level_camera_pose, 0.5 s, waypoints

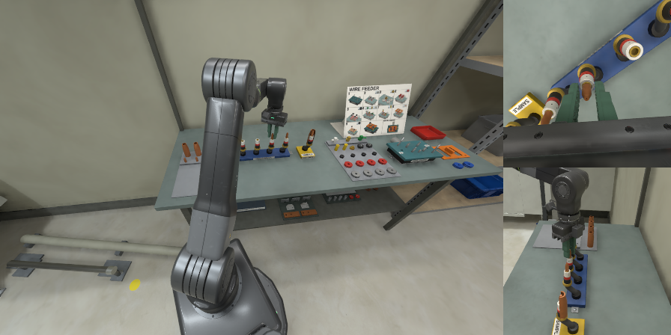R 103 473 704, 0 100 0, -89 0 45, 20. Base. Camera 620, 0 70 71, 100 0 0
R526618426500600500411500545020 B500500500

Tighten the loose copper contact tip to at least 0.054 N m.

R526618426500600500428500570000
